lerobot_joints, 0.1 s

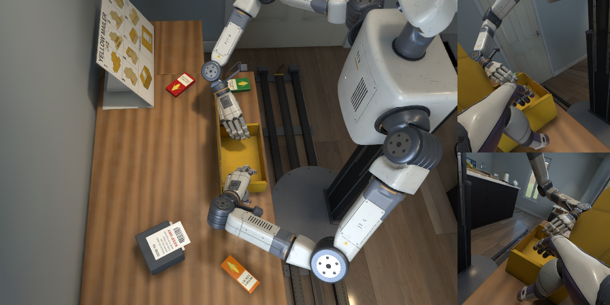R joints 75 42 -118 85 -26 54 87, 398 -119 65, -38 23 -89, -13 95 30, 87, tips 16 -4 124, 21 99 126, 4 97 126, -12 93 122, -27 101 104. L joints 33 36 -51 82 105 -85 -73, 395 118 59, -40 -20 -89, 22 93 -30, 80, tips 16 -1 124, 20 -99 125, 3 -93 125, -12 -92 122, -28 -94 107. Torso joints 763. Camera 568 620 1256, -8 -47 -88, -100 8 5
{"right_j1.pos": 74.8, "right_j2.pos": 41.7, "right_j3.pos": -117.9, "right_j4.pos": 85.3, "right_j5.pos": -25.9, "right_j6.pos": 53.5, "right_j7.pos": 86.8, "right_grip.pos": 91, "right_thumb_x.pos": 15.5, "right_thumb_y.pos": -4.2, "right_thumb_z.pos": 124.4, "right_index_x.pos": 20.6, "right_index_y.pos": 98.7, "right_index_z.pos": 125.7, "right_middle_x.pos": 4.1, "right_middle_y.pos": 97.0, "right_middle_z.pos": 125.7, "right_ring_x.pos": -12.1, "right_ring_y.pos": 93.4, "right_ring_z.pos": 122.1, "right_little_x.pos": -26.9, "right_little_y.pos": 101.1, "right_little_z.pos": 103.9, "left_j1.pos": 32.8, "left_j2.pos": 35.6, "left_j3.pos": -50.6, "left_j4.pos": 82.4, "left_j5.pos": 105.4, "left_j6.pos": -85.1, "left_j7.pos": -72.5, "left_grip.pos": 84, "left_thumb_x.pos": 15.7, "left_thumb_y.pos": -0.6, "left_thumb_z.pos": 124.4, "left_index_x.pos": 20.5, "left_index_y.pos": -99.0, "left_index_z.pos": 124.9, "left_middle_x.pos": 3.5, "left_middle_y.pos": -92.6, "left_middle_z.pos": 124.8, "left_ring_x.pos": -12.1, "left_ring_y.pos": -91.9, "left_ring_z.pos": 122.2, "left_little_x.pos": -28.3, "left_little_y.pos": -94.1, "left_little_z.pos": 107.4, "t1.pos": 763.1}

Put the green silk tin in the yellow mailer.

{"right_j1.pos": 79.9, "right_j2.pos": 46.0, "right_j3.pos": -118.2, "right_j4.pos": 92.3, "right_j5.pos": -26.3, "right_j6.pos": 52.0, "right_j7.pos": 91.0, "right_grip.pos": 94, "right_thumb_x.pos": 15.5, "right_thumb_y.pos": -5.9, "right_thumb_z.pos": 124.2, "right_index_x.pos": 20.8, "right_index_y.pos": 99.7, "right_index_z.pos": 125.5, "right_middle_x.pos": 4.1, "right_middle_y.pos": 98.7, "right_middle_z.pos": 125.5, "right_ring_x.pos": -12.2, "right_ring_y.pos": 99.5, "right_ring_z.pos": 121.1, "right_little_x.pos": -27.3, "right_little_y.pos": 99.6, "right_little_z.pos": 104.6, "left_j1.pos": 34.1, "left_j2.pos": 38.1, "left_j3.pos": -48.6, "left_j4.pos": 88.4, "left_j5.pos": 107.3, "left_j6.pos": -85.9, "left_j7.pos": -66.3, "left_grip.pos": 81, "left_thumb_x.pos": 15.6, "left_thumb_y.pos": 0.0, "left_thumb_z.pos": 124.3, "left_index_x.pos": 21.2, "left_index_y.pos": -93.6, "left_index_z.pos": 125.6, "left_middle_x.pos": 3.5, "left_middle_y.pos": -93.2, "left_middle_z.pos": 124.8, "left_ring_x.pos": -12.0, "left_ring_y.pos": -93.4, "left_ring_z.pos": 122.0, "left_little_x.pos": -28.2, "left_little_y.pos": -94.8, "left_little_z.pos": 107.5, "t1.pos": 763.2}
